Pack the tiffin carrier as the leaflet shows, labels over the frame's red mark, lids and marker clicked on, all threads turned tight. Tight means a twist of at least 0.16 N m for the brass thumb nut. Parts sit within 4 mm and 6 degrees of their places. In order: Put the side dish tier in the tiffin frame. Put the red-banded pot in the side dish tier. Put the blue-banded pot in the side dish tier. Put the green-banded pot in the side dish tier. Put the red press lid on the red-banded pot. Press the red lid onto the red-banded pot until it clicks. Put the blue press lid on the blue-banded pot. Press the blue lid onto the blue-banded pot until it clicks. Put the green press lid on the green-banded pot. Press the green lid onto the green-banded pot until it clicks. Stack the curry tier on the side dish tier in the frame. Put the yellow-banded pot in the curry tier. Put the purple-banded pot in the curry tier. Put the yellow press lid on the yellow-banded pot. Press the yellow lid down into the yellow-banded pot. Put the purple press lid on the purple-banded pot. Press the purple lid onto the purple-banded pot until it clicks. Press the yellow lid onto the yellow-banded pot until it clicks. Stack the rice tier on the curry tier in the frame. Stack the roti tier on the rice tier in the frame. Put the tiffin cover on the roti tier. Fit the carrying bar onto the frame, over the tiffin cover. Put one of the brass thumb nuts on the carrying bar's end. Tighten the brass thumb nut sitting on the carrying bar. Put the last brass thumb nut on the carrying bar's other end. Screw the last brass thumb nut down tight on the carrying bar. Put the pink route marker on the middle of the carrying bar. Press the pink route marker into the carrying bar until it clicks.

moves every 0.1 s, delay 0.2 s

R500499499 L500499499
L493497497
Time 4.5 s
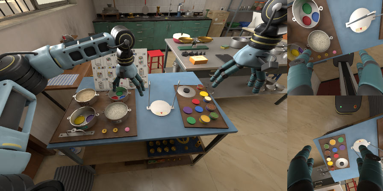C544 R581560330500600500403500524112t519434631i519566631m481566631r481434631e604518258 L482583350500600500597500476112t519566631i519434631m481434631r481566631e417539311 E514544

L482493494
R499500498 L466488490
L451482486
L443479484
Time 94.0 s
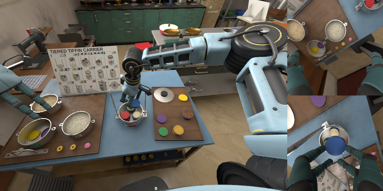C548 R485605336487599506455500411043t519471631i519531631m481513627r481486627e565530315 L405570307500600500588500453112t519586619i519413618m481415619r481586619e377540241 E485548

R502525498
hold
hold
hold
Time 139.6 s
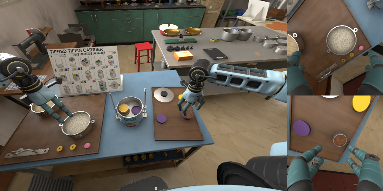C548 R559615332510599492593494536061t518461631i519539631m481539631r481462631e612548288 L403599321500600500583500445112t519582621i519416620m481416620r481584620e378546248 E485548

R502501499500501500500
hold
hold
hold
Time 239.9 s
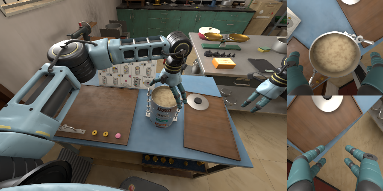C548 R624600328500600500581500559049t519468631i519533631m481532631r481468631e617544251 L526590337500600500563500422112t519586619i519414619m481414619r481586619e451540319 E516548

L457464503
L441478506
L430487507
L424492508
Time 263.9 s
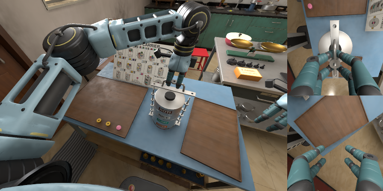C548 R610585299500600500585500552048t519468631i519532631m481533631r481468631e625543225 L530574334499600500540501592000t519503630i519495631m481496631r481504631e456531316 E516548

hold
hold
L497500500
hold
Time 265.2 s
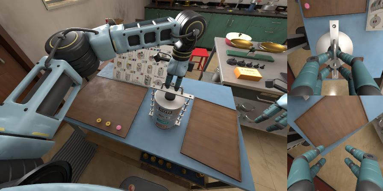C548 R610585299500600500585500552048t519468631i519532631m481533631r481468631e625543225 L530579335500600500542500591000t519503630i519495631m481496631r481504631e456533317 E516548

L499499499
hold
hold
hold
L499502499
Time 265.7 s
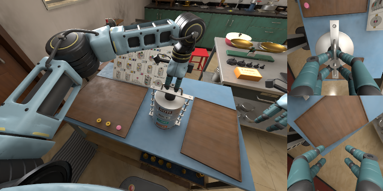C548 R610585299500600500585500552048t519468631i519532631m481533631r481468631e625543225 L530579335500600500542500591000t519503630i519495631m481496631r481504631e456534317 E516548

L499506499
L498508499
L498508499
L498505499
hold
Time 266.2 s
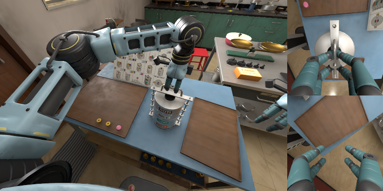C548 R610585299500600500585500552048t519468631i519532631m481533631r481468631e625543225 L530582335500600500542500591000t519503630i519495631m481496631r481504631e456534317 E516548

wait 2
Lt500494497i500510495m500511494r500489494
Lt500499500i500503499m500503498r500497499
Lt500507501i500493500m500493500r500507500
Lt500519500i500482500m500482499r500518500
Lt500516500m500483500r500517500
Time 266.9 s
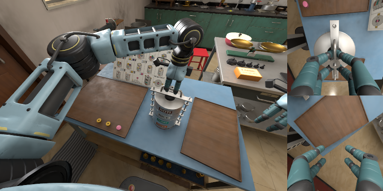C548 R610585299500600500585500552048t519468631i519532631m481533631r481468631e625543225 L530583335500600500542500591000t519504630i519494631m481495631r481505631e455535317 E516548

Lt500513500r500513500
Lm500494500
hold
L499490499
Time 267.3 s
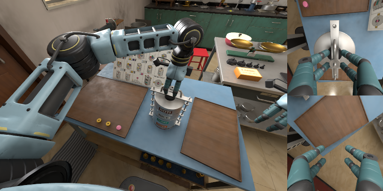C548 R610585299500600500585500552048t519468631i519532631m481533631r481468631e625543225 L530583335500600500542500591025t519520631i519479631m481480631r481520631e455535317 E516548

L499476499i500499500m500499500r500501500
L496463499500502499500t500501500i500498500m500498500r500502500
L491456498500505499500
L478463497500510500500t500501500
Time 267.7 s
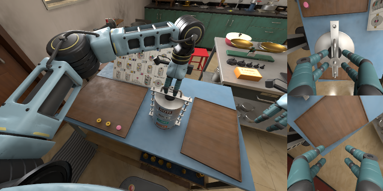C548 R610585299500600500585500552048t519468631i519532631m481533631r481468631e625543225 L530580335500600500542500591032t519524631i519476631m481476631r481524631e456534317 E516548

L461478496500514500500
L445497496500518500500e448500503
L432510495500521500500
L429525494500524501500
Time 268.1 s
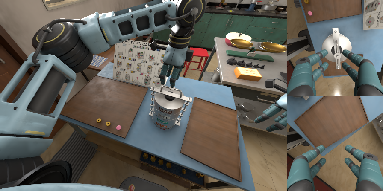C548 R610585300500600500585500552048t519468631i519532631m481533631r481468631e624543226 L523567334500600500551500586035t519525631i519474631m481474631r481526631e450529316 E516548

L432539494499525501500
L438550494499525501500
L441556494499525501500
L441558494499526501500
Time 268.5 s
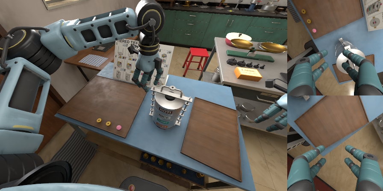C548 R610585299500600500585500552048t519468631i519532631m481533631r481468631e625543225 L501574333501600501572498569035t519525631i519474631m481474631r481526631e427534316 E516548

L441558494499526501500
L441557494500526501500
L441557494500525501500
L443556494500525501500
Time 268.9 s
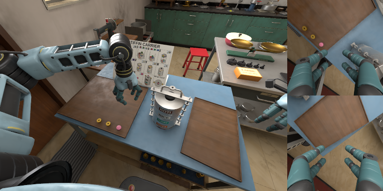C548 R610585299500600500585500552048t519468631i519532631m481533631r481468631e625543225 L480594331501600500590499544035t519525631i519474631m481474631r481526631e407545309 E516548

L445553494500524501500
L453545495500520501500
L464534496500516501500
L477522497500510500500
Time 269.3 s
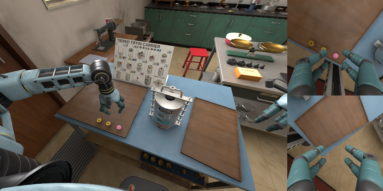C548 R610585300500600500585500552048t519468631i519532631m481533631r481468631e625543225 L461614330500600500599500515035t519525631i519474631m481474631r481526631e392552297 E516548

hold
hold
hold
hold
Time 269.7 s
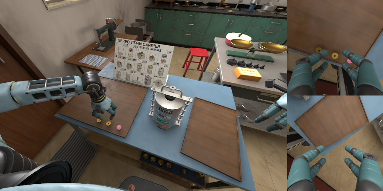C548 R610585300500600500585500552048t519468631i519532631m481533631r481468631e625543226 L451623329500600500600500500035t519525631i519474631m481474631r481526631e387554290 E516548

hold
hold
L501499499
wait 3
L500502499
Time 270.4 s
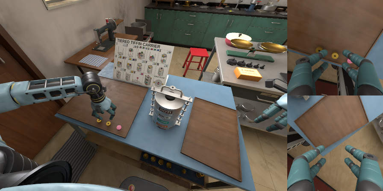C548 R610585300500600500585500552048t519468631i519532631m481533631r481468631e625543226 L451623329500600500600500500035t519525631i519474631m481474631r481526631e387554290 E516548

L500511499
L500521499
L500527498e505502507
L500527499e505504506
L499524499501500500500e504504505
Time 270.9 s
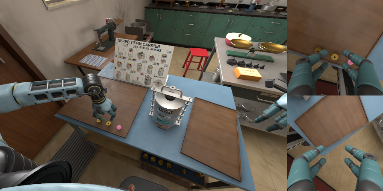C548 R610585300500600500585500552048t519468631i519532631m481533631r481468631e625543226 L451627329500600499600500500035t519525631i519474631m481474631r481526631e387554291 E516548

L500520498
L499513499
hold
hold
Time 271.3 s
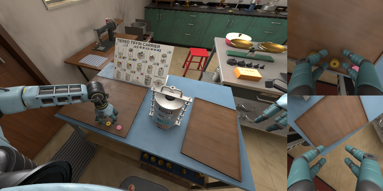C548 R610585300500600500585500552048t519468631i519532631m481533631r481468631e625543226 L451636329500600500600500500035t519525631i519474631m481474631r481526631e389556292 E516548

hold
L500499499
Lt500495500i500505500m500505500r500494500
L500500499
Lt500495500m500505500
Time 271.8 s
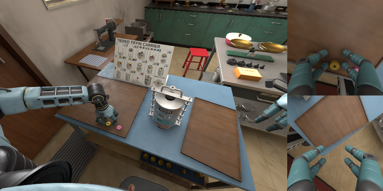C548 R610585300500600500585500552048t519468631i519532631m481533631r481468631e625543226 L451637329500600500600500500035t519525631i519474631m481474631r481526631e389556293 E516548

Lt500495500i500505500m500505500r500494500
Lt500495500i500505500m500505500r500494500
Lt500495500m500506500r500494500
Lt500495500i500505500m500501499r500499499
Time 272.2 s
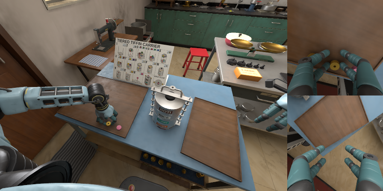C548 R610585300500600500585500552048t519468631i519532631m481533631r481468631e625543226 L451638329500600500600500500022t519518631i519480631m481480631r481519631e389556293 E516548

Lt500495500i500504500
Lt500495500i500504500
Li500505500m500501500
Lt500498499i500502499m500503499r500497499
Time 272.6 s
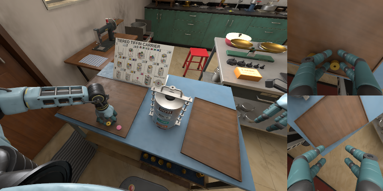C548 R610585300500600500585500552048t519468631i519532631m481533631r481468631e625543226 L451638329500600500600500500010t519512631i519485631m481480631r481519631e389556293 E516548

Lt500495497i500507497m500510497r500490497
Lt500492496i500511495m500516495r500485495
Lt500492496i500512494m500517494r500483494
Li500509496
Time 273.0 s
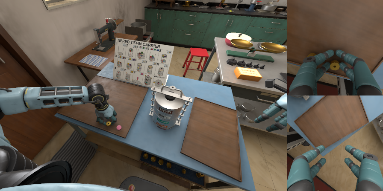C548 R610585300500600500585500552048t519468631i519532631m481533631r481468631e625543226 L451638329500600500600500500000t519507629i519491629m481481631r481518631e389556293 E516548

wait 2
L500493499
L500484499500499500500t500498499i500504498m500512496r500488496
L503468500500493500500t500503502i500496502m500504499r500496499
L508454501500486500500
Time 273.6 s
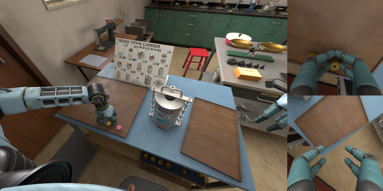C548 R610585300500600500585500552048t519468631i519532631m481533631r481468631e625543226 L451637329500600500600500500000t519505628i519494628m481482631r481517631e389556292 E516548

L523446504500477500500i500497501
L537444507500471500500t500497499i500505498m500510497r500489497
L548445509499467500500t500493497i500511495m500516494r500483494
L553445510499465500500t500493497i500511495m500517494e539484539
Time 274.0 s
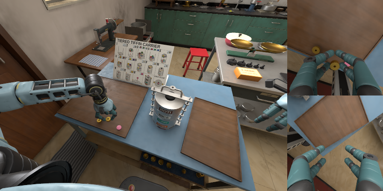C548 R610585300500600500585500552048t519468631i519532631m481533631r481468631e625543226 L454623330500600501599499514001t519508630i519490630m481481631r481518631e389553292 E516548

L555445511499464500500t500497498i500505497m500513495r500488495e545480539
L555445510500464500500t500503500i500496501m500505498r500496498e547477535
L554445510500464500500
L554445510500464500500t500502501m500505499
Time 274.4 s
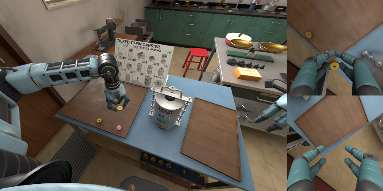C548 R610586300500600500585500552048t519468631i519532631m481533631r481468631e625543225 L472605333500600500585500553000t519506629i519494628m481481631r481517631e400549305 E516548

L554445510500464500500t500498499i500504498m500510496r500490496
L553446510501465499500t500493497i500511495m500516494r500484494
L553448510501465499500t500493497m500517494r500484494
L552453509501467499500t500497499i500504499m500512496r500488496
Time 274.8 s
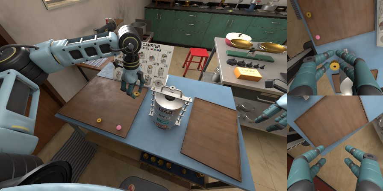C548 R610585299500600500585500552048t519468631i519532631m481533631r481468631e625543225 L491585337499600499554501584001t519508629i519491629m481481631r481518631e419540315 E516548

L546466508501472500500t500503501i500496502m500504499r500496499
L537479506501479500500i500496502
L521491504501488499500t500502501
L509497502t500497499i500504498m500510497r500489497
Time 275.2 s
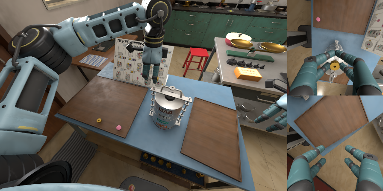C548 R610586299500600500585500552048t519468631i519532631m481533631r481468631e625543225 L509569341499600500517501599000t519507629i519493628m481481631r481518631e439531317 E516548

Lt500492497i500511495m500516494r500484494
L498500499m500517494r500483494
Lt500497499i500504498m500513496r500488496
L499499499500500500500t500503501i500496501m500504499r500496499
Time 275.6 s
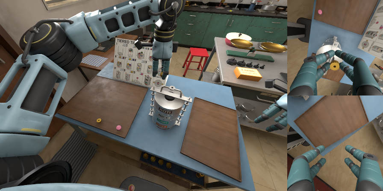C548 R610586299500600500585500552048t519468631i519532631m481533631r481468631e625543225 L515566342500600500506500600000t519506629i519493628m481481631r481517631e445530317 E516548

hold
Lt500503501
L498500499t500498499i500504498m500511496r500490496
Lt500493497i500511496m500517494r500484494
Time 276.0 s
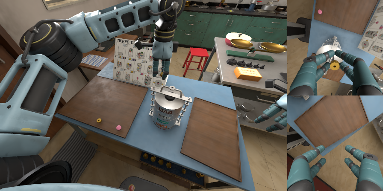C548 R610586299500600500585500552048t519468631i519532631m481533631r481468631e625543225 L515566342500600500506500600000t519508629i519491629m481481631r481518631e445530317 E516548

Li500511496
Lt500496498i500506497m500514495r500486494
L493503500t500503501i500495502m500504499r500496499
L483511501
L476520502i500496501
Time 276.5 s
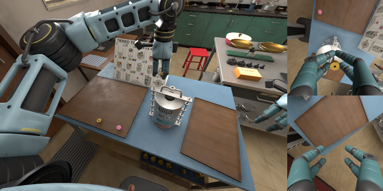C548 R610586299500600500585500552048t519468631i519532631m481533631r481468631e625543225 L515566342500600500506500600000t519506629i519494628m481481631r481517631e445530317 E516548

L475528502t500497499i500504498m500510497r500489496
L482531501t500493497i500511495m500516494r500483493
L490530500t500493497i500511495m500517494
L496524499t500497499i500505498m500513495r500488495
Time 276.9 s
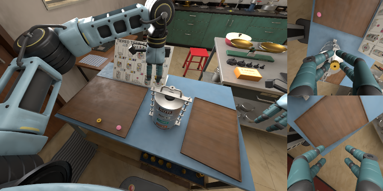C548 R610585299500600500585500552048t519468631i519532631m481533631r481468631e625543225 L509572343500600500506500600001t519508629i519491629m481481631r481518631e438533318 E516548

L498517499t500503502i500496502m500504499r500496499
L499510499
Lt500502501
L499501499t500497498i500504498m500511496r500490496
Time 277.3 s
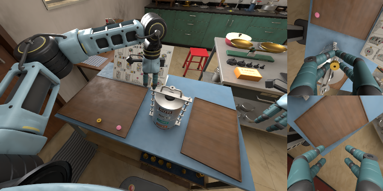C548 R610586299500600500585500552048t519468631i519532631m481533631r481468631e625543225 L507582343500600500506500600000t519507629i519493628m481481631r481517631e434537318 E516548

Lt500492496i500511495m500517494r500484494
Lr500484494
Lt500497499i500504498m500512496r500488496
Lt500503501i500496501m500504499r500496499
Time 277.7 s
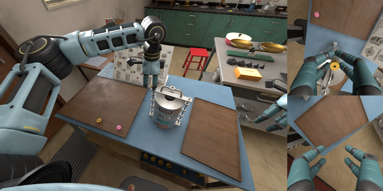C548 R610586299500600500585500552048t519468631i519532631m481533631r481468631e625543225 L507583343500600500506500600000t519506629i519493628m481481631r481517631e435538318 E516548

hold
L498499499t500503501
L497499499t500498499i500504498m500510496r500489496
Lt500493497i500511496m500517494r500484494
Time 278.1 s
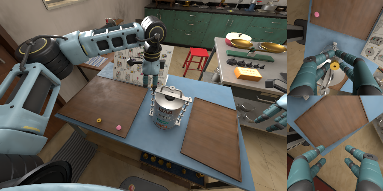C548 R610586299500600500585500552048t519468631i519532631m481533631r481468631e625543225 L507583343500600500506500600000t519507629i519492629m481481631r481518631e435538318 E516548

Li500511496r500483494
Li500508497m500516494
Lt500501501i500498501m500507498r500493498
Lt500503502i500495502m500504499r500496499
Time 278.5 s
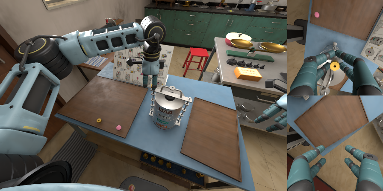C548 R610586299500600500585500552048t519468631i519532631m481533631r481468631e625543225 L506583343500600500506500600000t519506629i519494628m481482631r481517631e434538318 E516548

L499503499t500503501
L499506499500501500500t500500499i500499500m500506498r500493498
L499507501500510500500t500495498i500507497m500513496r500487495
L499504503500520500500t500492497i500511495m500517494r500483493
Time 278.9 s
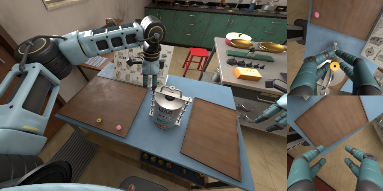C548 R610586299500600500585500552048t519468631i519532631m481533631r481468631e625543225 L506583343500600500506500600002t519508630i519491629m481481631r481518631e434538318 E516548

L499502504500528500500e502499500
L499501504500530500500t500501500i500500499m500508497r500492497
L500501504500531500500t500504501i500496501m500504499r500496499
L500501503500531500500
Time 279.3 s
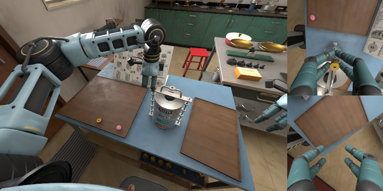C548 R610586299500600500585500552048t519468631i519532631m481533631r481468631e625543225 L507585344500600500525500597000t519505629i519493628m481481631r481517631e434538319 E516548

L500501502500522500500t500501500i500499500m500506498r500493498
L499501501500512500500t500495498i500507497m500513495r500487495
Lt500492497i500511496m500516494r500483494
Li500510496m500516494
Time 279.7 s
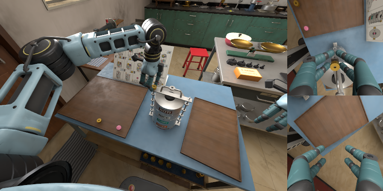C548 R610586300500600500585500552048t519468631i519532631m481533631r481468631e625543225 L507585345500600500556500583002t519509629i519490629m481481631r481518631e436539319 E516548

Lt500497499i500505498m500513496r500487495
L498500499t500503501i500496501m500504499r500495499
Lt500505501i500494501m500503499r500496499
L498499499t500510502i500490502m500500499r500500499
